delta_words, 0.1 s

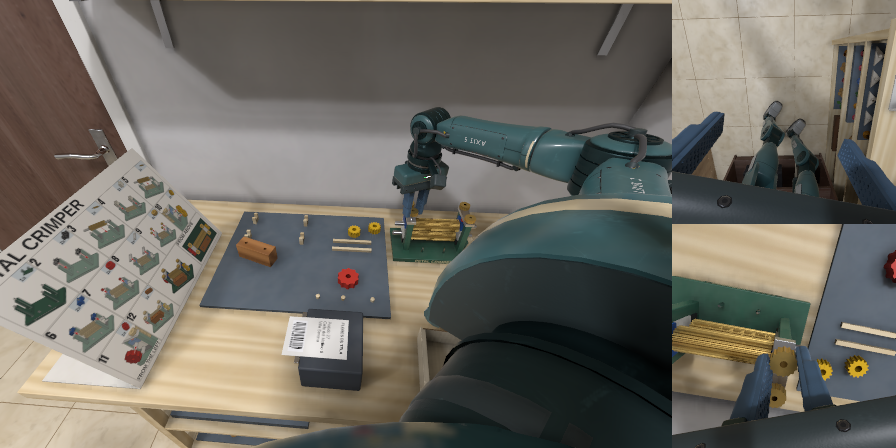R 186 451 571, 0 100 -1, -94 0 -35, 24. L -466 295 -59, 0 100 0, 32 0 95, 110. Base. Head -42 41. Camera 594, 0 66 75, 100 0 0

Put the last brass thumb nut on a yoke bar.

R down 10 tipaway 0 close 24 B500500500
